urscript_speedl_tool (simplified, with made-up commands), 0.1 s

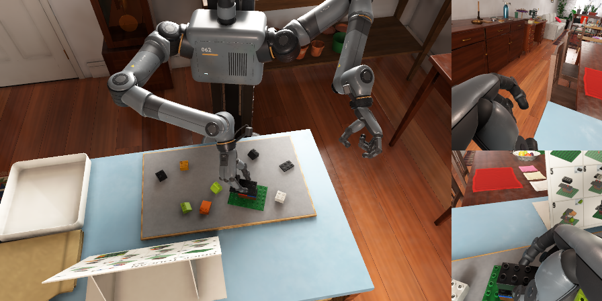R 37 940 562, 53 84 -13, -41 12 -91, 14, tips 17 25 123, 25 67 125, 6 45 64, -14 43 57. L 365 788 575, -44 74 -51, -76 0 65, 26, tips 17 -17 107, 27 -75 109, 6 -44 74, -13 -40 67. Base. Camera 1029, -2 80 60, 100 3 0

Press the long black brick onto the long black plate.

right: speedl(in_tool([-0.009, -0.002, 0.033, 0.00, 0.00, 0.00]), a=5)
right: rq_move(255)
right: set_thumb([0.000, 0.000, 0.000])
right: set_index([0.000, 0.000, 0.000])
right: set_middle([0.000, 0.000, 0.000])
right: set_ring([0.000, 0.000, 0.000])
left: speedl(in_tool([0.000, 0.000, 0.000, 0.00, 0.00, 0.00]), a=5)
left: rq_move(186)
left: set_thumb([0.000, 0.000, 0.000])
left: set_index([0.000, 0.000, 0.000])
left: set_middle([0.000, 0.000, 0.000])
left: set_ring([0.000, 0.000, 0.000])
set_base([0.000, 0.000, 0.00])
